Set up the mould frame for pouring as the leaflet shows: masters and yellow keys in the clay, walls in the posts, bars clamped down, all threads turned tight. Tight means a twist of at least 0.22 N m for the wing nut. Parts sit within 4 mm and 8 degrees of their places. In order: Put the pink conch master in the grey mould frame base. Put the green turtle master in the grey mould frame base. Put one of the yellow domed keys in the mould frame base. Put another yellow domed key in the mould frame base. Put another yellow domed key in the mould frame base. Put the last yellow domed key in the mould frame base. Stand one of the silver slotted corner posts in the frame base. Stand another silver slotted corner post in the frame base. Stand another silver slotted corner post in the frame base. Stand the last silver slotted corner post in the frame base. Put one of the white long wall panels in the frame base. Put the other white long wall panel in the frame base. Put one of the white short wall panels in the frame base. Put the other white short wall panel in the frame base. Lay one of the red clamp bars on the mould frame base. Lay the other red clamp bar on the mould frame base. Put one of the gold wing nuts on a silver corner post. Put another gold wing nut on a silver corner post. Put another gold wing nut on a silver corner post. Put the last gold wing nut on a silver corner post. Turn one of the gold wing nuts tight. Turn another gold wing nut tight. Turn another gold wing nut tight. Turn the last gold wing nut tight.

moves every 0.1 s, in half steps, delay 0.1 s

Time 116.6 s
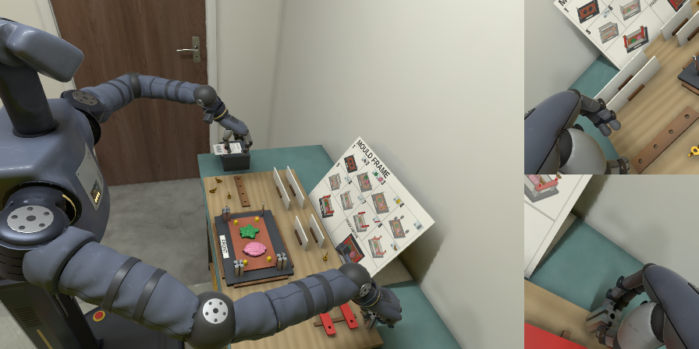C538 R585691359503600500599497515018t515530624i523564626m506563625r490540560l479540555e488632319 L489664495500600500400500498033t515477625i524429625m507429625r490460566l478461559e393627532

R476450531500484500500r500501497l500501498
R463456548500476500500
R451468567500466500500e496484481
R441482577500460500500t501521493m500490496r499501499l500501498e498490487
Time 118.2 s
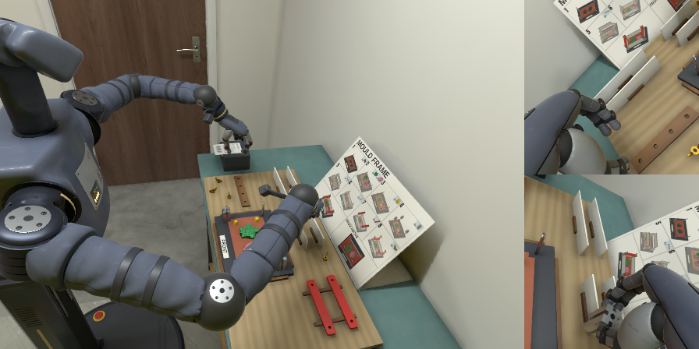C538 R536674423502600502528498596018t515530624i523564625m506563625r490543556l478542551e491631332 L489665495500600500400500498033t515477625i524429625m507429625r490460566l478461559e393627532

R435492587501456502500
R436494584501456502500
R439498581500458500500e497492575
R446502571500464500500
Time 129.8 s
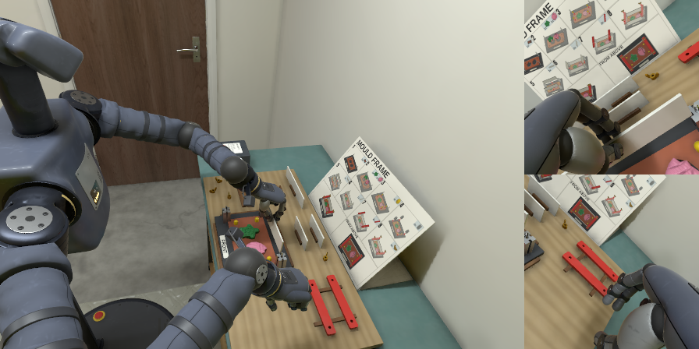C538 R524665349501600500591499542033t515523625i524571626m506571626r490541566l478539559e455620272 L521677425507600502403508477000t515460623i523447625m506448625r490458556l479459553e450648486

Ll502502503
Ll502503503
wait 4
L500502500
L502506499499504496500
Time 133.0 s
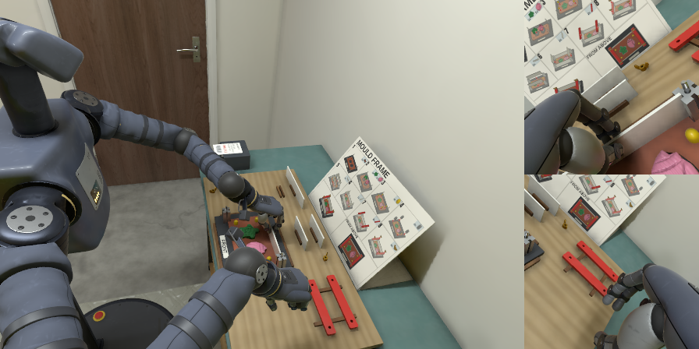C538 R524665349501600500591499542033t515523625i524571626m506571626r490541566l478539559e455620272 L521691425512599501403512480000t515460623i523447625m506448625r490457556l481463557e445655487

hold
hold
Lt504471485i496516492m499515492l500501501
Lt501490497i499506498m500505498
Lt500501500i499499500m500499500l500499500
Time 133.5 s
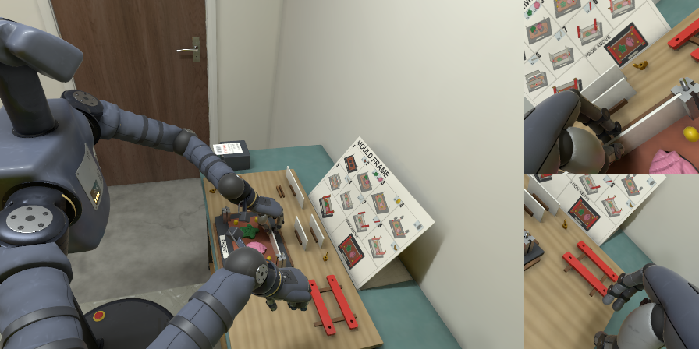C538 R524665349501600500591499542033t515523625i524571626m506571626r490541566l478539559e455620272 L521692426512599501403512480000t516461624i526448625m506448625r490457555l480464558e445655487

Lt499502500i498498500m500498500l500499499
Lt499502500i499497500m500497500
Lt500503500i499496500m499496500l501500500
Lt500509500i500489500m500490500r500503503l500499501
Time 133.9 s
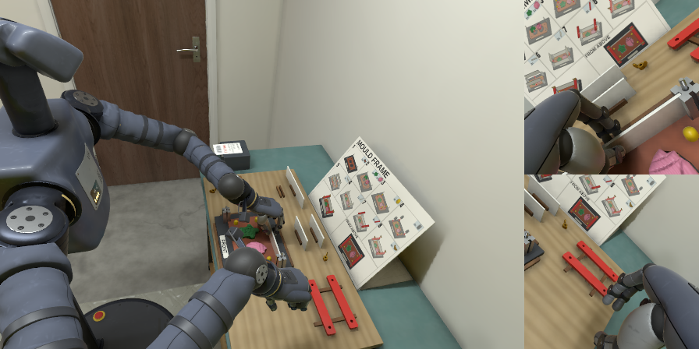C538 R524665349501600500591499542033t515523625i524571626m506571626r490541566l478539559e455620272 L521692425512599501403512481005t515464624i524444626m506444626r490457555l480463557e445655487

Lt500507500i500492500r500502506l500499502
Lr500501505l500498502
Lr500498505l500499501
L500498503r500501505
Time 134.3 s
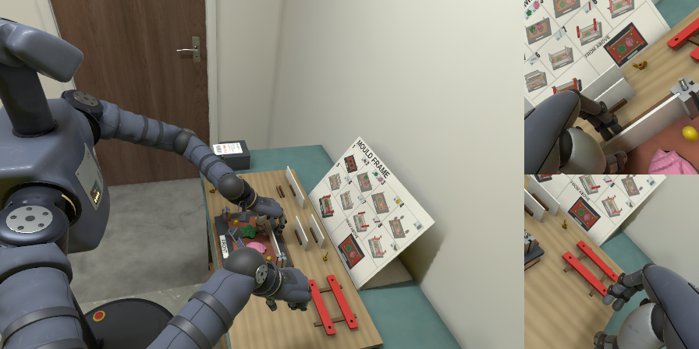C538 R524665349501600500591499542033t515523625i524571626m506571626r490541566l478539559e455620272 L521692425512599501403512481020t515471624i524436626m506436626r490459561l479462559e445655487

L500486503r500501505
L500472500e511478504
L500464500
L501460502
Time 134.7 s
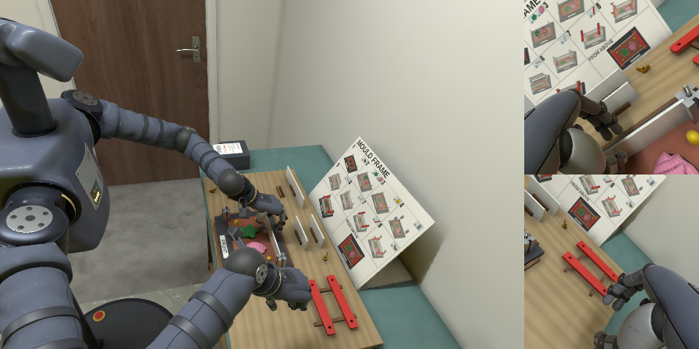C538 R524664349501600500591499542033t515523625i524571626m506571626r490541566l478539559e455620272 L521686426512599501403512480020t515471624i524436626m506436626r490460566l479462559e446652488

L502456506500498500500
L505450514l500499500
L512450529
L518454547
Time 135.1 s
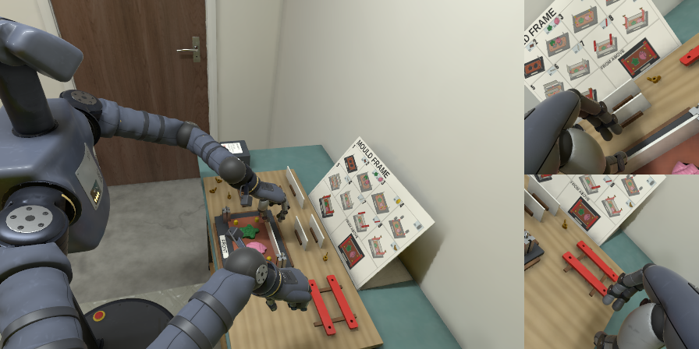C538 R524665349501600500591499542033t515523625i524571626m506571626r490541566l478539559e455620272 L522676429512599501403512480020t515471624i524436626m506436626r490460566l479461559e448648490

L525468569
L532484589500498503500e484474542
L538496599e480476543
L539500601501498502500e479480538
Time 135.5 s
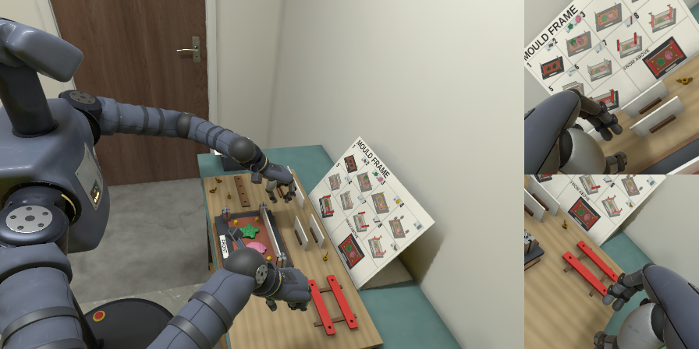C538 R524664349501600500591499542033t515523625i524571626m506571626r490541566l478539559e455620272 L529671446511599501403511479020t515471624i524436626m506436626r490460566l479461559e445643498

L537504602501498502500e480484533
L538502604e483484528
L538502604500498503500e487484522
L537506602e493480518
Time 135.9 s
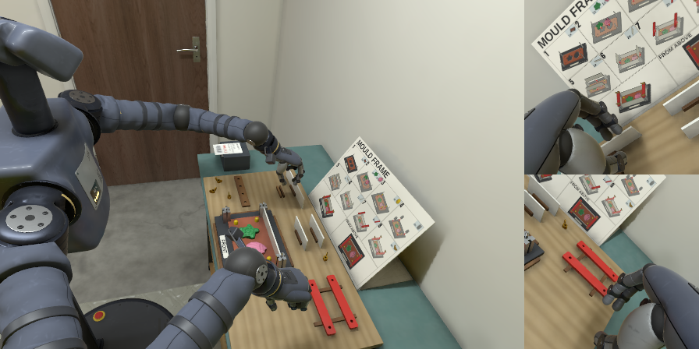C538 R524665349501600500591499542033t515523625i524571626m506571626r490541566l478539559e455620272 L538671469509600501403509478020t515471624i524436626m506436626r490460566l479461559e441640504

L536514598501498502500e494486512
L534524592
L526548571500498500500
L516566548
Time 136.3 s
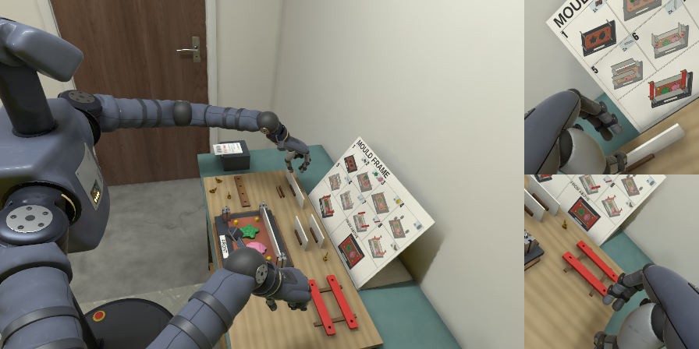C538 R524664349501600500591499542033t515523625i524571626m506571626r490541566l478539559e455620272 L545676488507600502403508477020t515471624i524436626m506436626r490460566l479461559e440639505

L508562521
L502546506
L499526498
hold
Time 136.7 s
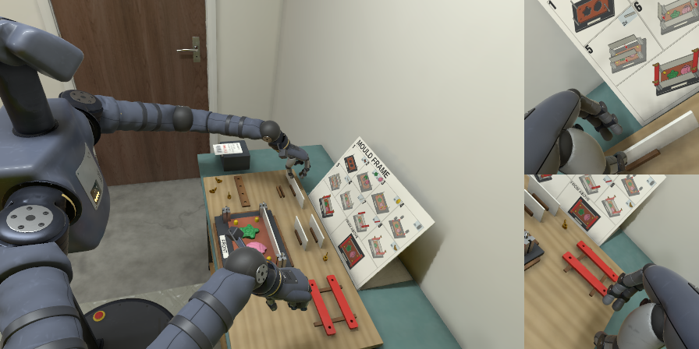C538 R524665349501600500591499542033t515523625i524571626m506571626r490541566l478539559e455620272 L546686491508600502403508476020t515471624i524436626m506436626r490460566l479461559e440643503

hold
hold
L501520502t500498501i500502500m500502500
L501538502t501495499i500504499m500503499r500500499
L500544500t500498500i500502500m500502500r499500500
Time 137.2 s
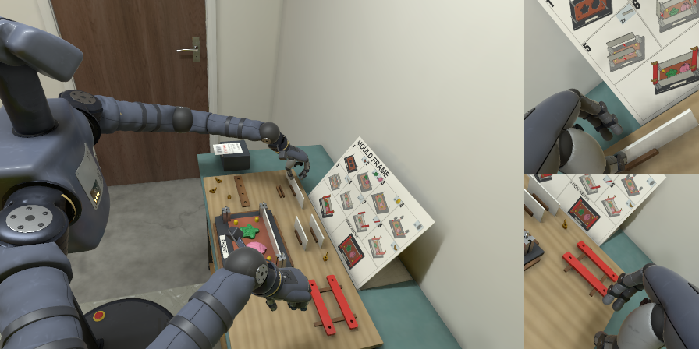C538 R524664349501600500591499542033t515523625i524571626m506571626r490541566l478539559e455620272 L546689491508600502403508476019t515470625i524437626m506436626r490460566l479461559e440644503

L500538500r499500500
L500524500i500499500r500500501
hold
hold
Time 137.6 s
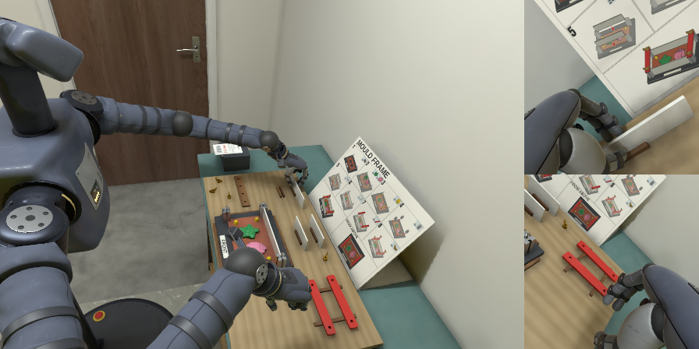C538 R524665349501600500591499542033t515523625i524571626m506571626r490541566l478539559e455620272 L546695491508600502403508476016t515468624i524438625m506438626r490460566l479461559e440646501

hold
L498502501t500495500i500504500m500506500
hold
Li500504500m500506499
Lt500496500i500505500m500506499
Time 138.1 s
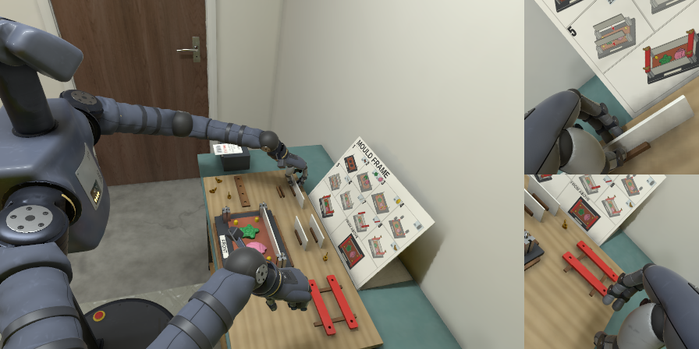C538 R524665349501600500591499542033t515523625i524571626m506571626r490541566l478539559e455620272 L546695491508600502403508476008t515465624i524441625m506443626r490460566l479461559e440646502

Lt500496500m500505500
Lt500496500i500505500m500504500
Lt500501500i500505500m500499500
Lt501491497i499503499m500504498r500500499
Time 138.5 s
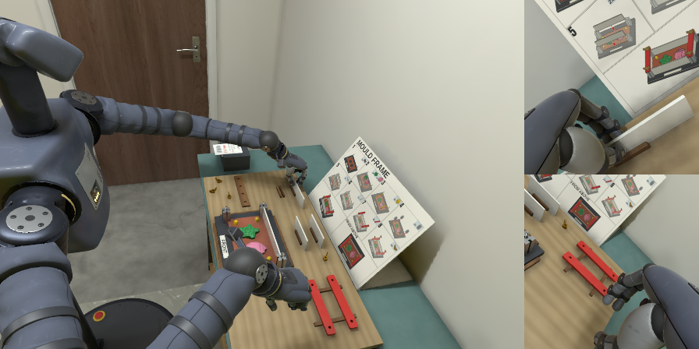C538 R524664349501600500591499542033t515523625i524571626m506571626r490541566l478539559e455620272 L546695491508600502403508476002t515463625i524446626m506447626r490460566l479461559e440646502

Lt503475489i497509495m499512493r500500497l500500498
Lt505462479i496515491m498518489
L500494500t505461477i496518490m498519488r500500497l501500497
L500478500t505463479r500500497
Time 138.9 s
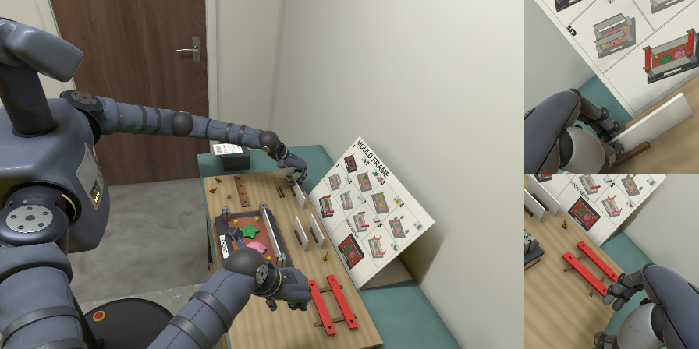C538 R524665349501600500591499542033t515523625i524571626m506571626r490541566l478539559e455620272 L546695491508600502403508476000t516460624i524447625m507447625r490460564l478461558e440646502

L500464500i495518491r500500497l501499498
L500460500r500500497l501499498
L500460500r500500497l500500498e503476510
L499458498l500500498e507474510
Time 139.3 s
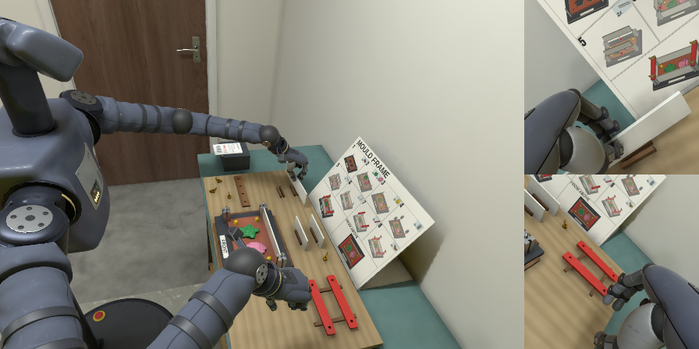C538 R524665349501600500591499542033t515523625i524571626m506571626r490541566l478539559e455620272 L546687491508600502403508476000t515459623i523447625m506447625r490460560l479460555e440643503

L495454494r500499497l500500498e503476510
L490450487
L481450474l500499498
L467454457
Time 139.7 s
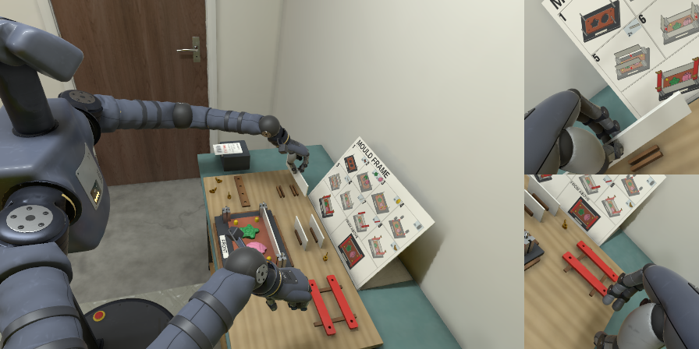C538 R524665349501600500591499542033t515523625i524571626m506571626r490541566l478539559e455620272 L545677489508600502403508476000t515459623i523447625m506447625r490459557l479460553e439639506

L454466439r499499499
L445482424
L437494417
L434498412r500498499l500499499
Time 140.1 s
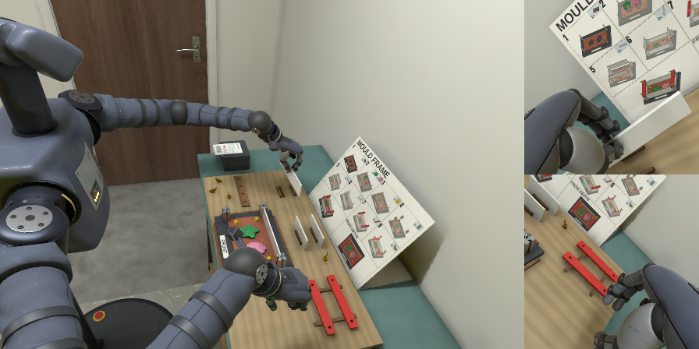C538 R524665349501600500591499542033t515523625i524571626m506571626r490541566l478539559e455620272 L534670475508600502403509476000t515459623i523447625m506447625r490458557l478459551e437640508

L434500409e502506496
L434500409
L434500409
L434502409
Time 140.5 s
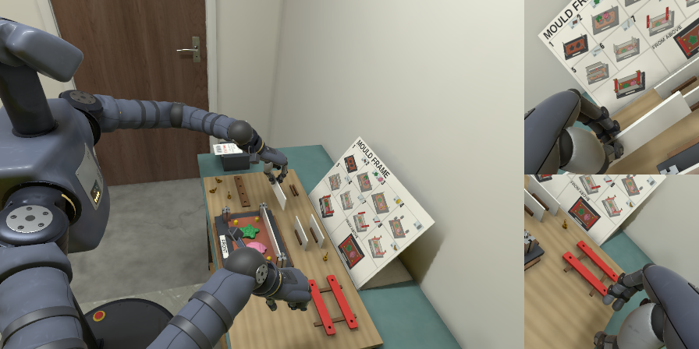C538 R524665349501600500591499542033t515523625i524571626m506571626r490541566l478539559e455620272 L520669456509600502403509476000t515459623i523447625m506447625r490457556l478458550e437642506

L432500411
L432498411e528508464
L434500409e533508457
L435502411e534512449
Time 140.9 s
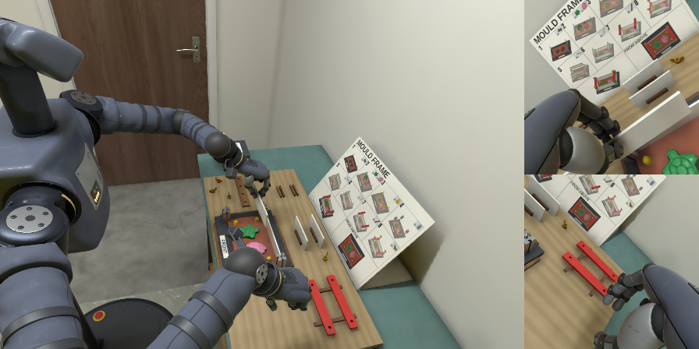C538 R524664349501600500591499542033t515523625i524571626m506571626r490541566l478539559e455620272 L505669437508600502403509476000t515459623i523447625m506447625r490457556l478458550e442645499

L439512416e532518443
L447526427e523524447
L461538449e511524462
L479542473
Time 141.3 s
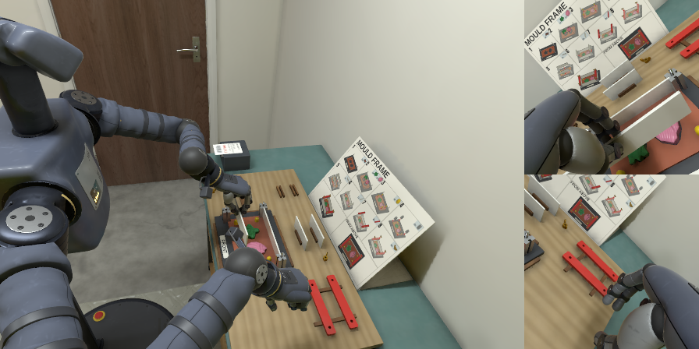C538 R524665349501600500591499542033t515523625i524571626m506571626r490541566l478539559e455620272 L493672420508600502403508476000t515459623i523447625m506447625r490457556l478458550e447651489

L491534492
hold
Lt504464480m499520488
hold
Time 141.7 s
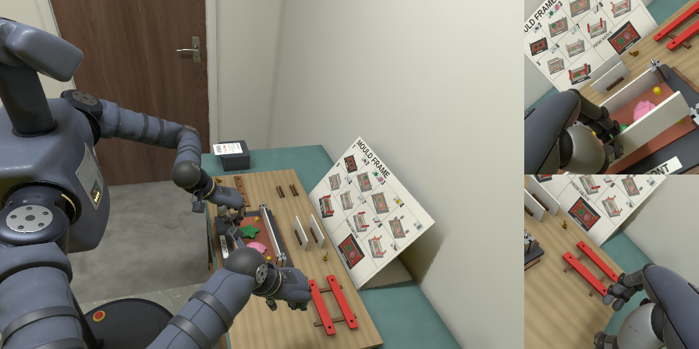C538 R524664349501600500591499542033t515523625i524571626m506571626r490541566l478539559e455620272 L491677418508600502403508476000t515459623i523447625m506447625r490457556l478458550e446653488

L500502500
Ll502502504
hold
Ll501502504
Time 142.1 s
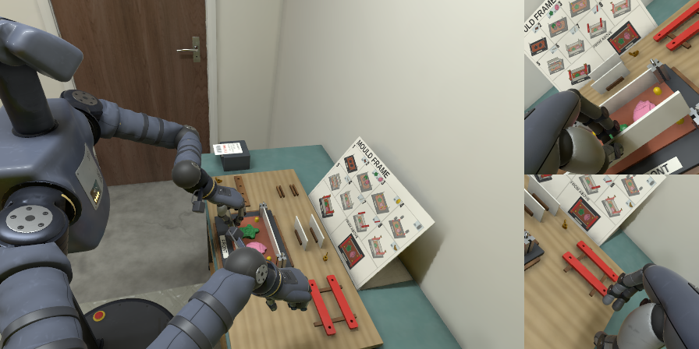C538 R524665349501600500591499542033t515523625i524571626m506571626r490541566l478539559e455620272 L491677418508600502403508476000t515460624i523447625m505448625r490456556l479460553e446653488

Ll501502503
Ll502502503
Ll502502503
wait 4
L500502500502502499500
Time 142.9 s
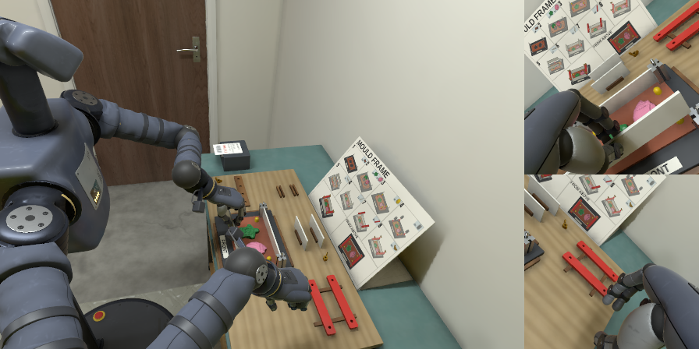C538 R524665349501600500591499542033t515523625i524571626m506571626r490541566l478539559e455620272 L491677418508600502403508476000t515460624i523447625m505448625r490456556l480463558e446653488

L497504500500504497500
L497506500500506497500
L496508501502508496500
L497508500502506496500
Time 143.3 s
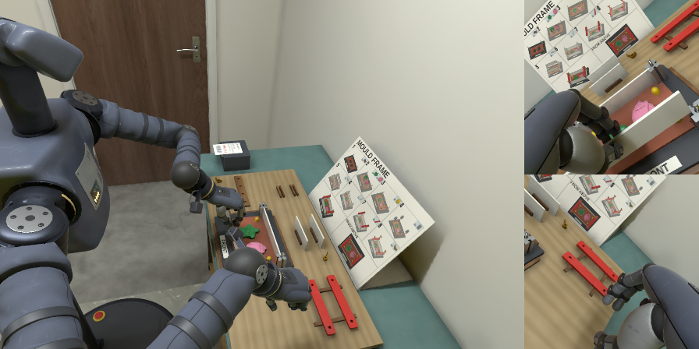C538 R524665349501600500591499542033t515523625i524571626m506571626r490541566l478539559e455620272 L490678418510599502402510481000t515460624i523447625m505448625r490456556l480463558e445653489

L498508501
L500506500
L503506500
L500504500
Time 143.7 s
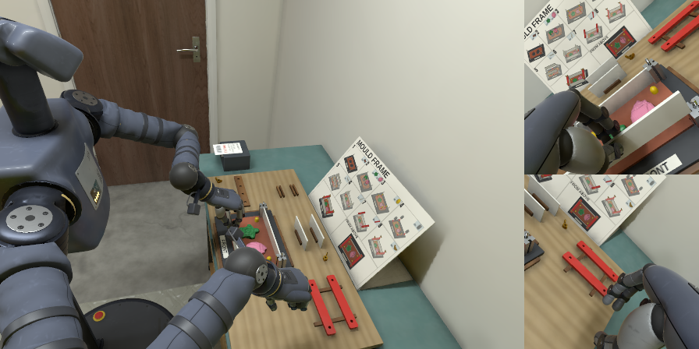C538 R524665349501600500591499542033t515523625i524571626m506571626r490541566l478539559e455620272 L491679418511599503402511482000t515460624i523447625m505448625r490456556l480463558e444653490

L497504500
L497504500
L500506500
hold
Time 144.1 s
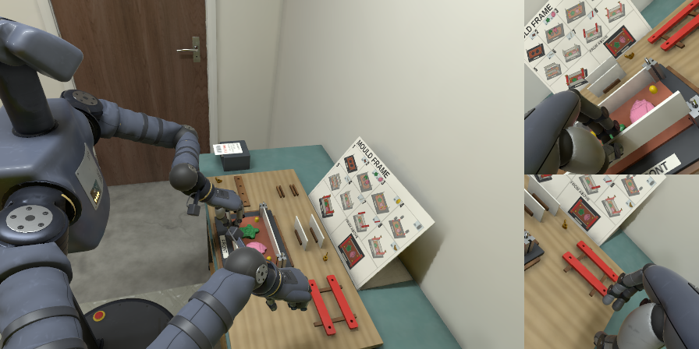C538 R524665349501600500591499542033t515523625i524571626m506571626r490541566l478539559e455620272 L490680418511599503402511482000t515460624i523447625m505448625r490456556l480463558e444654490

L500506500
L500506500
hold
hold
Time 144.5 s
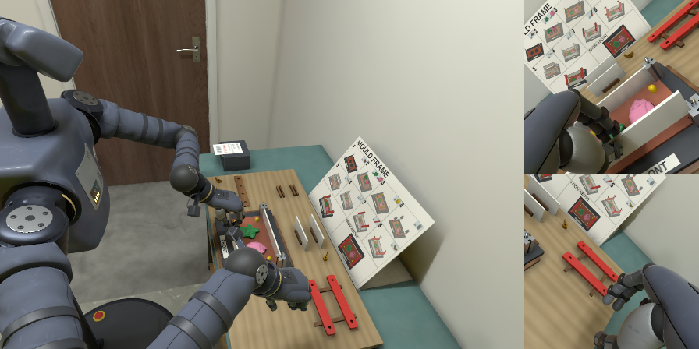C538 R524665349501600500591499542033t515523625i524571626m506571626r490541566l478539559e455620272 L490681418511599503402511482000t515460624i523447625m505448625r490456556l480463558e444654490

hold
L498518501
L498536501
L500546500
L499544498e491510504
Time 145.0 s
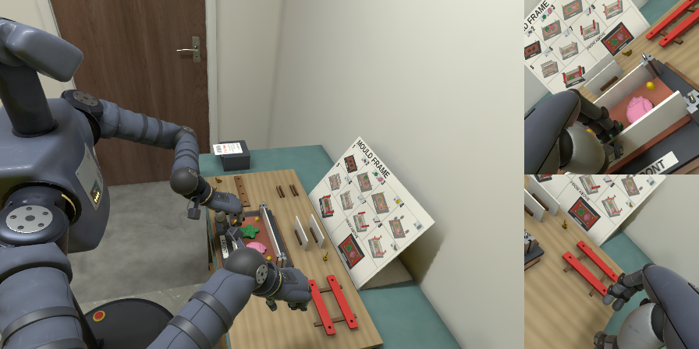C538 R524665349501600500591499542033t515523625i524571626m506571626r490541566l478539559e455620272 L490685418511599503402511482000t515460624i523447625m505448625r490456556l480463558e442657490

L497534500
L500522500
L500512500
hold
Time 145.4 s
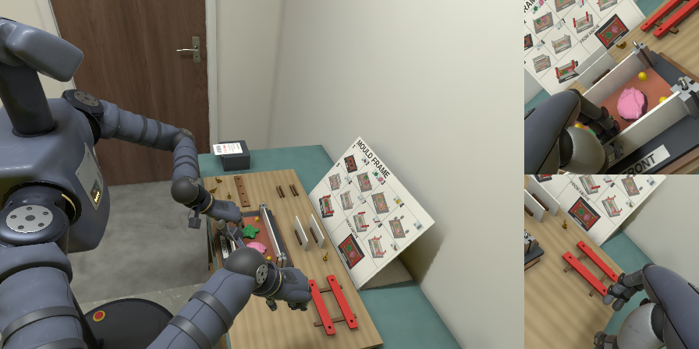C538 R524665349501600500591499542033t515523625i524571626m506571626r490541566l478539559e455620272 L490691418511599503402511482000t515460624i523447625m505448625r490456556l480463558e441658490

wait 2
Lt502481492i498510496m500510495l500501501
Lt501500500i500501500m500501500l500500501
Lt500501500i500499500m500499500l500499500
Lt500502500i500497500m499497500l500499499
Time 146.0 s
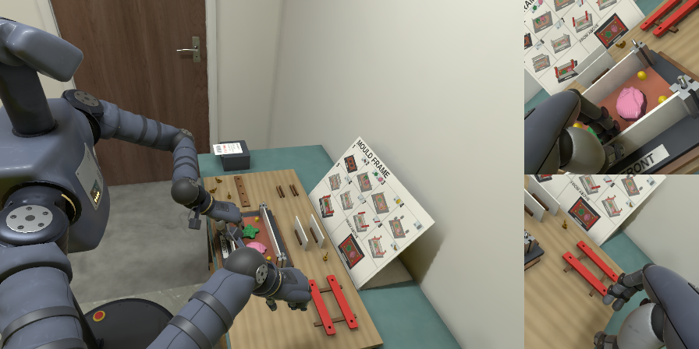C538 R524665349501600500591499542033t515523625i524571626m506571626r490541566l478539559e455620272 L490692418511599503402511482001t515462624i523445625m506446626r490456556l480463558e441658490

Lt500503499i500496499m499496499
Lt500507500i500492500m500491500r500501502l500500501
Lt500508500m500492500r500501504l500499501
Lm501494500r500502506
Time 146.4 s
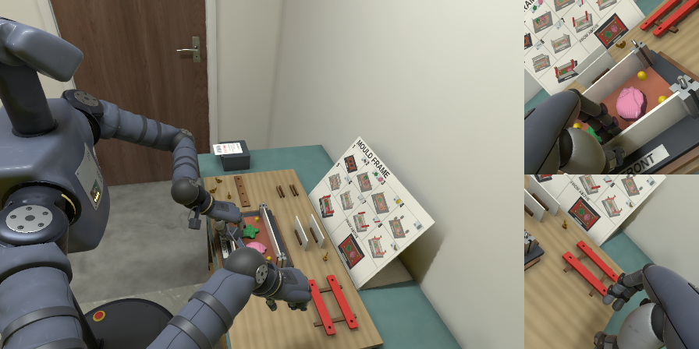C538 R524665349501600500591499542033t515523625i524571626m506571626r490541566l478539559e455620272 L490692418511599503402511482015t515468624i523438625m505438625r490457558l479462558e441658490

Lr500504505l500499501
Lr500502504
L500494500i501499500r500501503
L500478500r500500502
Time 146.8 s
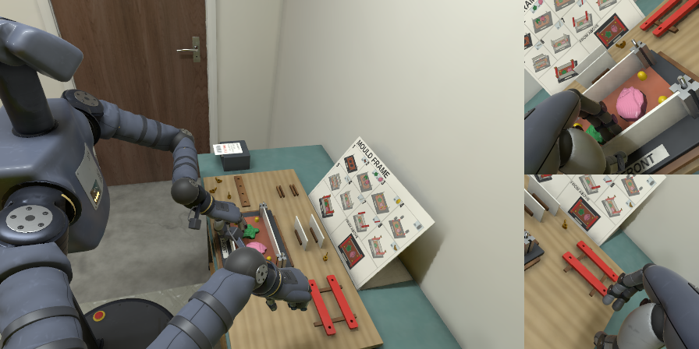C538 R524665349501600500591499542033t515523625i524571626m506571626r490541566l478539559e455620272 L490691418511599502402511482020t515471624i523436625m506436625r490460563l479461559e441658490

L500466500r500500502
L501462502r500500502
L504458502
L510454503
